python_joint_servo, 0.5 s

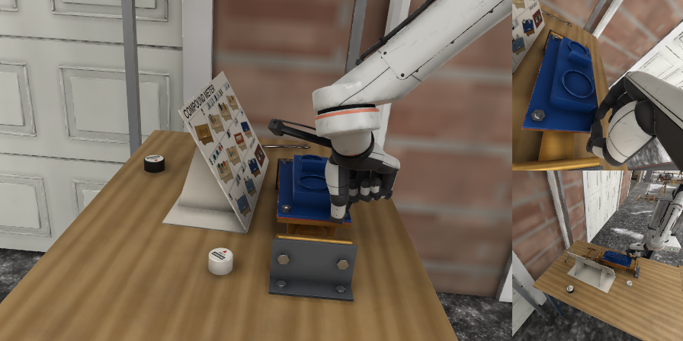R joints 23 22 116 -67 75 113, 421 -319 110, -5 -7 -100, -59 -80 8, 0, tips 24 52 155, 25 84 157, 10 62 96, -14 59 86, -31 58 77. Torso joints 575. Base. Camera 702 389 516, -14 -91 -40, -99 12 6
arm.servo_j([0.396, 0.384, 2.029, -1.176, 1.301, 1.966])
arm.gripper.move(0.000)
arm.move_thumb(0.024, 0.052, 0.155)
arm.move_index(0.025, 0.084, 0.157)
arm.move_middle(0.010, 0.062, 0.096)
arm.move_ring(-0.014, 0.059, 0.086)
arm.move_little(-0.031, 0.058, 0.077)
torso.move(0.575)
base.move(0.000, 0.000, 0.000)

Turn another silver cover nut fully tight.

arm.servo_j([0.396, 0.388, 2.023, -1.172, 1.310, 1.967])
arm.move_thumb(0.027, 0.068, 0.147)
arm.move_index(0.028, 0.069, 0.149)
arm.move_middle(0.009, 0.062, 0.097)
arm.move_ring(-0.014, 0.059, 0.085)
arm.move_little(-0.030, 0.057, 0.078)
base.move(0.000, 0.000, -0.001)
